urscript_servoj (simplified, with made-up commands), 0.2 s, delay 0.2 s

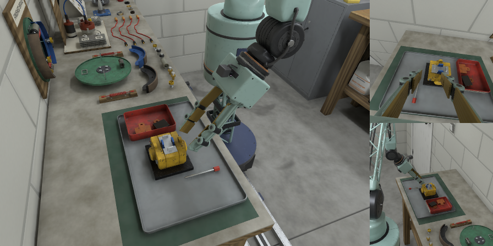R joints 23 45 129 -106 37 -9, 563 -442 131, -1 -63 -78, -100 1 0, 67. Torso joints 252. Base. Camera 1028 -633 637, -69 25 -68, 34 94 1
servoj([0.4053, 0.7843, 2.2564, -1.8427, 0.6452, -0.1539])
rq_move(158)
set_torso([0.252])
set_base([0.000, 0.000, 0.0000])

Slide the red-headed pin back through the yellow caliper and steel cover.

servoj([0.2803, 0.8579, 2.1914, -1.7009, 0.6374, -0.1540])
set_base([0.000, 0.000, -0.0002])
